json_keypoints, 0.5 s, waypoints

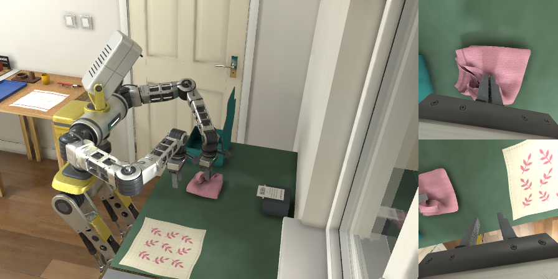R 403 -65 152, 0 1 -100, -5 -100 -1, 41. L 489 135 54, 1 0 -100, -16 -99 0, 3. Base. Camera 783 -1314 1124, -17 84 -51, 97 23 5
{"right": {"points": [402.9, -65.6, 271.9, 404.5, -34.5, 152.1, 401.4, -95.3, 151.8]}, "left": {"points": [488.5, 134.3, 173.6, 487.2, 123.4, 53.5, 491.0, 145.8, 53.6]}, "base": [0.0, 0.0, 0.000]}

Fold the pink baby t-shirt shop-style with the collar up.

{"right": {"points": [402.9, -65.6, 271.9, 404.6, -34.6, 152.1, 401.5, -95.3, 151.8]}, "left": {"points": [474.4, 145.2, 186.9, 476.4, 132.6, 66.9, 472.2, 157.7, 67.0]}, "base": [0.0, -0.1, 0.000]}
